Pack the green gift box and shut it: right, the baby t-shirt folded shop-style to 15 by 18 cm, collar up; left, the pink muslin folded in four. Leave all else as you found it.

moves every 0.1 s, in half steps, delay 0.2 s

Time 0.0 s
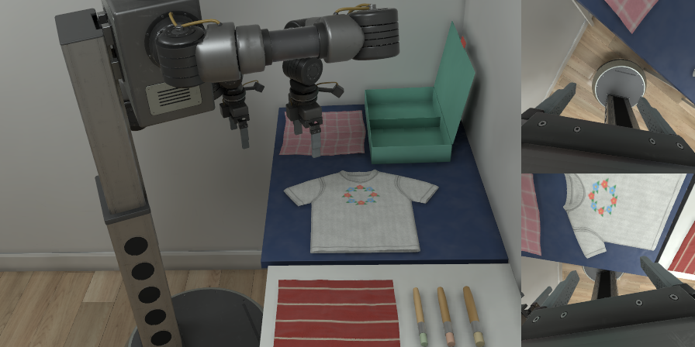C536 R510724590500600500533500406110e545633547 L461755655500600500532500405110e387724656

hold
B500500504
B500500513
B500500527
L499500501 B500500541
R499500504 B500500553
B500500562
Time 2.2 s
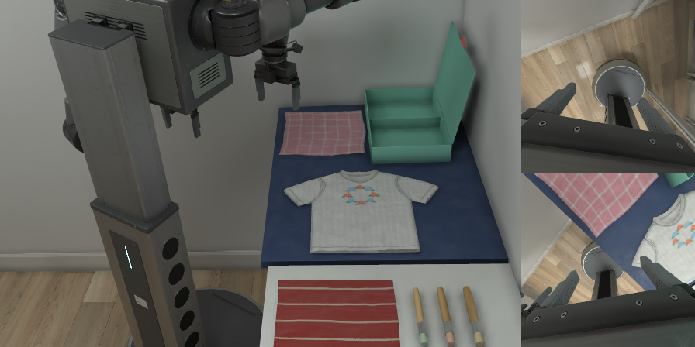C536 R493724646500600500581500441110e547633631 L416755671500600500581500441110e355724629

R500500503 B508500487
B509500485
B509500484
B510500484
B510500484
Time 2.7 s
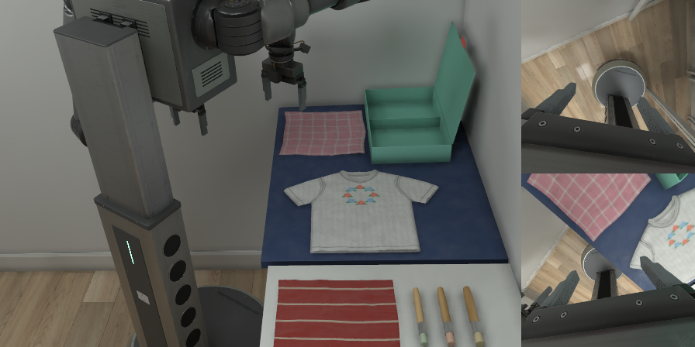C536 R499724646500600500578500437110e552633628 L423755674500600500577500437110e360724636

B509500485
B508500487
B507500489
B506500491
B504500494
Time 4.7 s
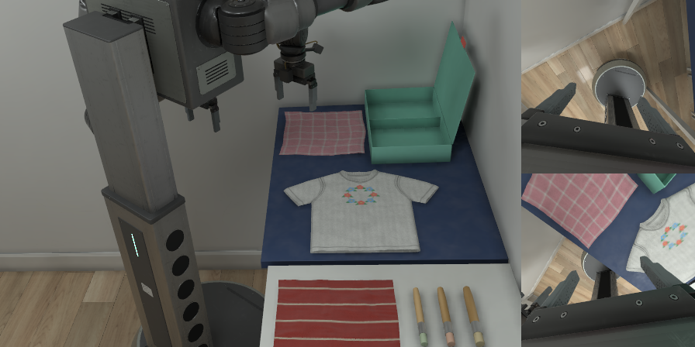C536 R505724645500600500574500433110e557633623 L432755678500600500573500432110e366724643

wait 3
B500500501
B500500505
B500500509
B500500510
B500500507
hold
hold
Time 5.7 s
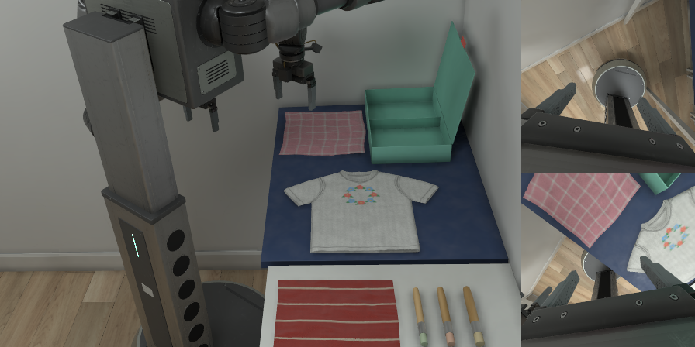C536 R505724646500600500575500434110e556633626 L430755678500600500574500433110e365724642

hold
hold
hold
hold
B500500500
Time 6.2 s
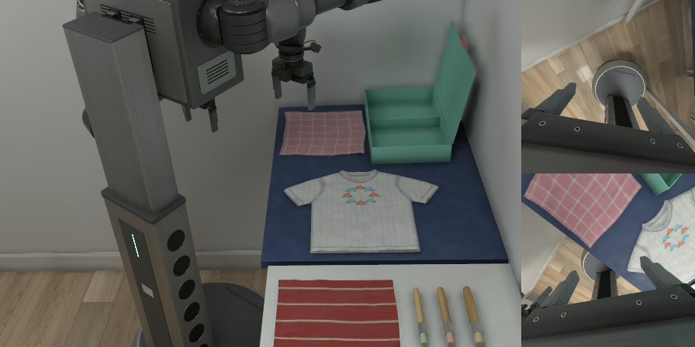C536 R504724646500600500575500434110e556633626 L430755678500600500575500434110e365724642

hold
hold
hold
hold
hold
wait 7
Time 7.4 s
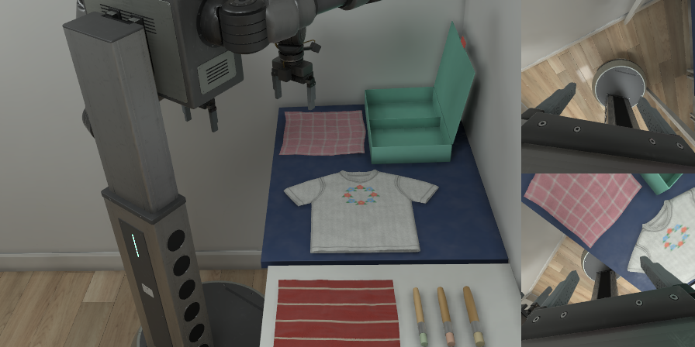C536 R504724646500600500575500434110e556633626 L430755678500600500575500434110e365724642

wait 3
B498500494
B494500480
B488500459
L501498496 B483501442
R500498489 B482501438
B482501440
B485501450
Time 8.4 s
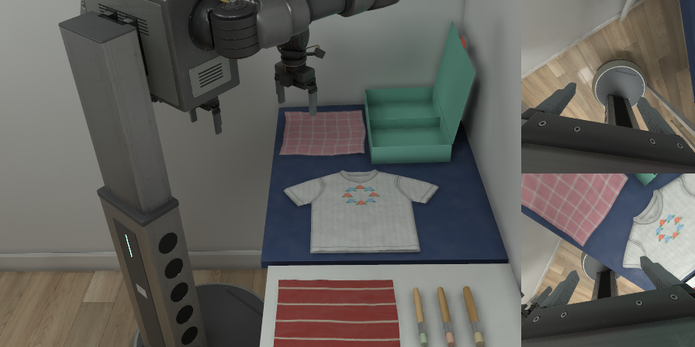C536 R506724635500600500568500427110e555633610 L435755674500600500568500426110e367724644

R499500507 B489500464
L500502506 B495500483
R500500506 B499500502
B501500518
B500500533
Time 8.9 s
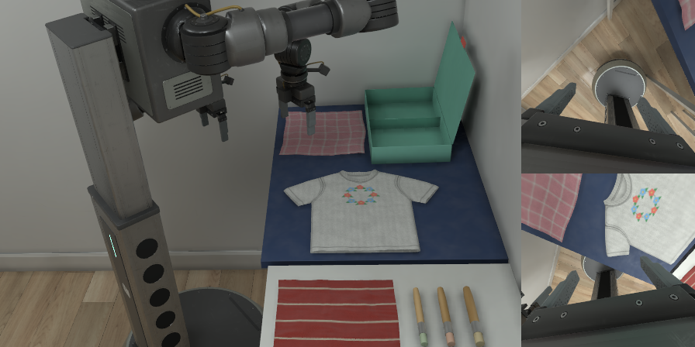C536 R505724615500600500556500417110e550633583 L441755665500600500555500416110e370724648

R500500503 L496500502 B500500546
B500500557
B500500565
R499500501 B500500570
B500500574
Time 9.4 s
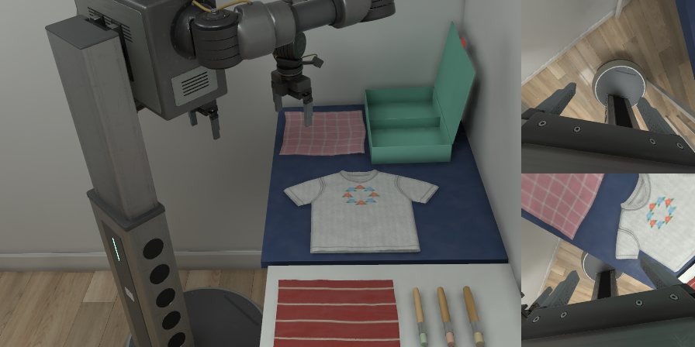C536 R501724628500600500566500425110e550633601 L431755669500600500565500424110e363724642

B500500574
B500500571
B500500566
B500500558
B500500547
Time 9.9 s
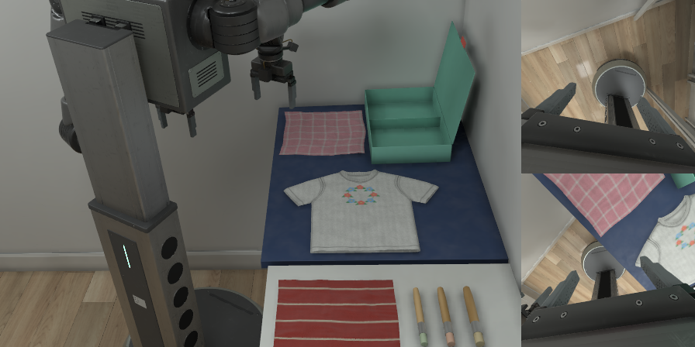C536 R487724653500600500585500448110e540633645 L408755671500600500585500447110e350724624

B500500534
B500500520
R501500499 B501500506
R503500497 L503500500 B503500493
B508500480
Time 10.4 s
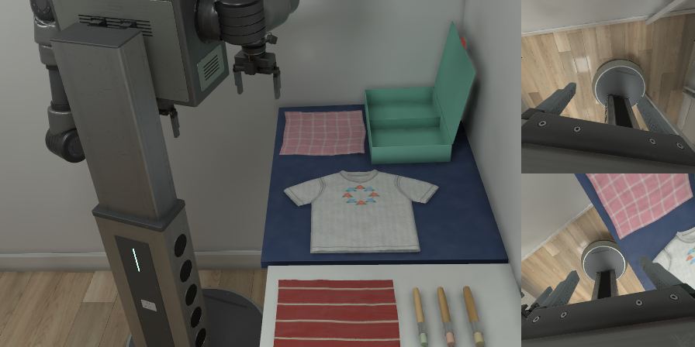C536 R478724662500600500591500459110e534633659 L398755670500600500591500459110e347724617

B514500467
L503500503 B519499456
B523499447
R503500500 B527499440
R503500497 B530498432
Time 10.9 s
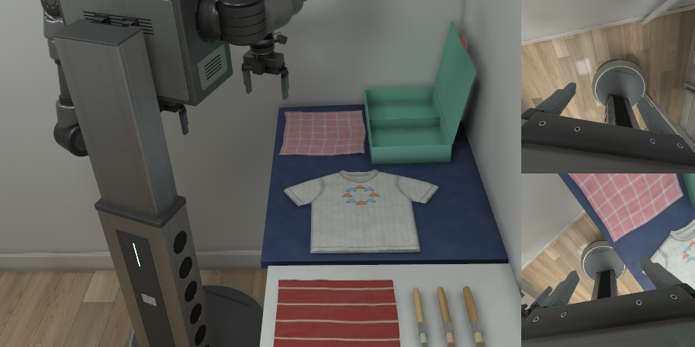C536 R488724660500600500586500450110e545633649 L409755677500600500586500449110e354724632

L501500499 B532498425
B533498424
B534498423
B534497422
B533498426
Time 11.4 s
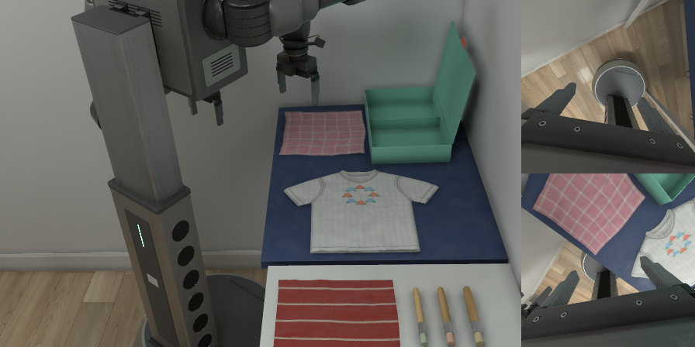C536 R513724652500600500570500429110e565633625 L441755689500600500570500428110e377724661

B532498431
B528498438
B524498443
B520499455
R497498500 B516499466
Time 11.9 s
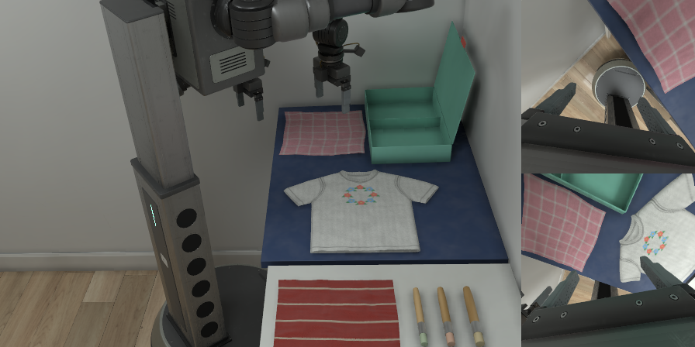C536 R534724638500600500549500413110e577633599 L474755692500600500548500412110e403724681

B510499477
B505499488
R496498502 L496500502
hold
hold
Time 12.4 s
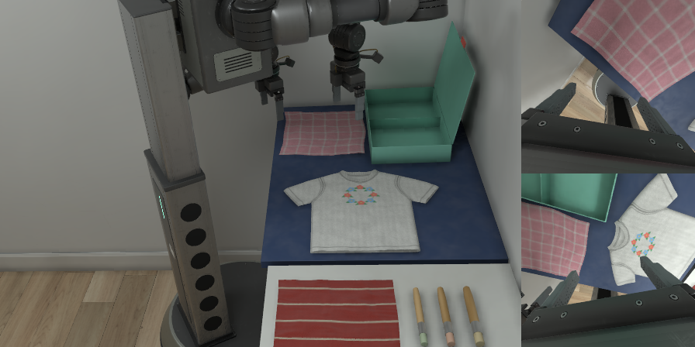C536 R540724631500600500541500409110e579633591 L486755691500600500540500408110e412724686

hold
hold
R504498501501500496500 B500500500
R507494504504498493500e496480513
R516490507505498486500e496460519
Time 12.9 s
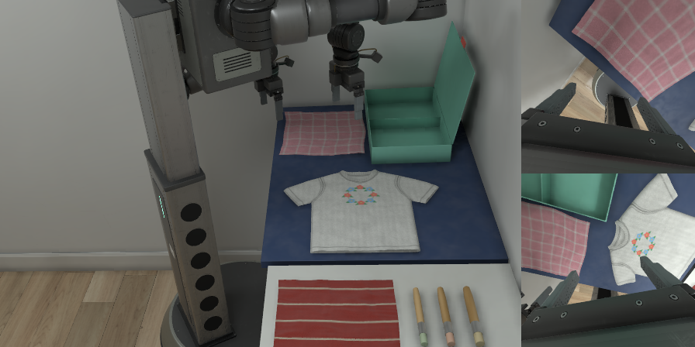C536 R540724631500600500541500409110e579633592 L486755691500600500540500408110e412724686

R523484508508496480500e490448531
R531482510509496473500e486444541
R533478512512494470500e480444547
R536476512510494469500e475446556
R537474513512496467500e473456557
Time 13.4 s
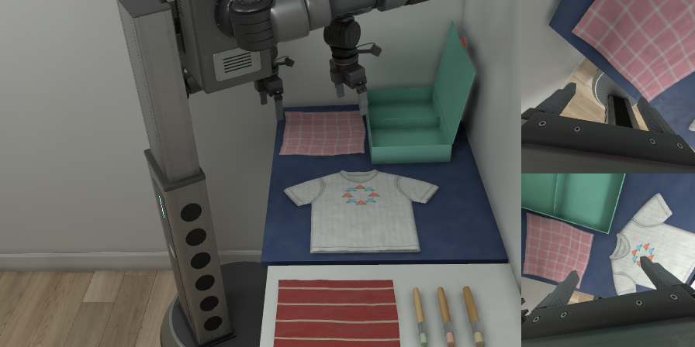C536 R545721633514599506543499410110e577624598 L486755691500600500540500408110e412724686

R537476513512496467500e468460563
R534476513513494468500e457462572
R534474513512494467500e447458585
R534474513510496469500e435468593
R533476512510496471500e435482587
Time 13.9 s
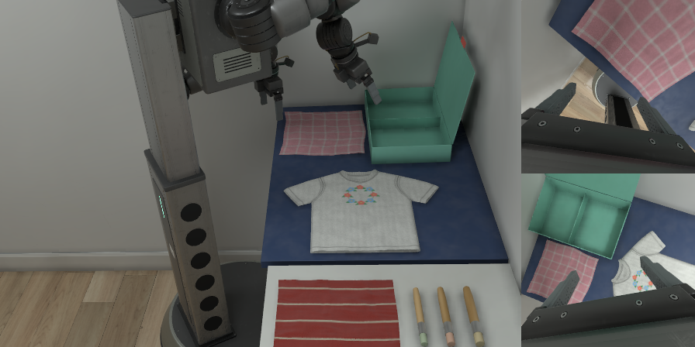C536 R554715636541590517546496411110e569612613 L486755691500600500540500408110e412724686

R529478510509496476500e443498573
R520484508506496481500
R513490504505498489500
hold
R501500501500500497500
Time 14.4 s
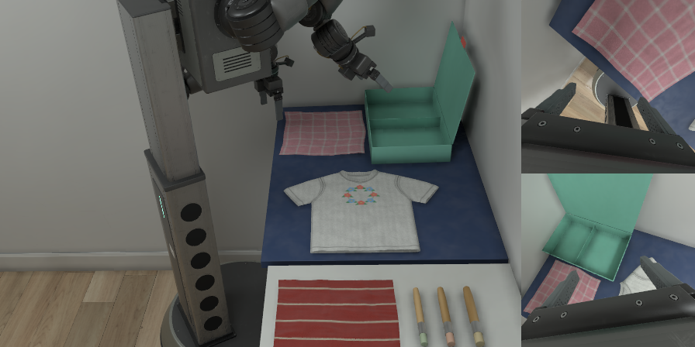C536 R561709639559576526548492413110e556608632 L485755692500600500540500408110e412724686

R500500500
hold
hold
hold
hold
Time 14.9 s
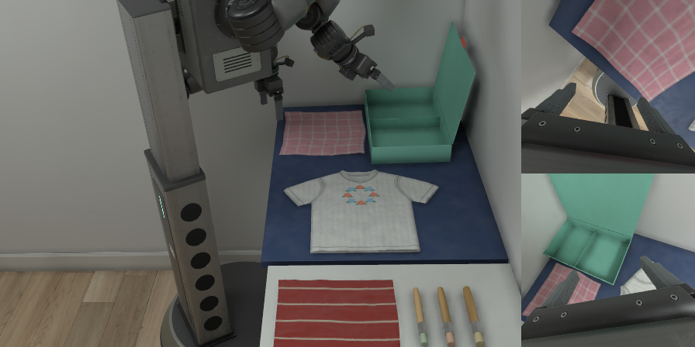C536 R562709639561574527548492413110e553609635 L486755692500600500540500408110e412724686

R501500499
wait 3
B500500497
R499500499 B500500488
B500500475
R500500497 B500500462
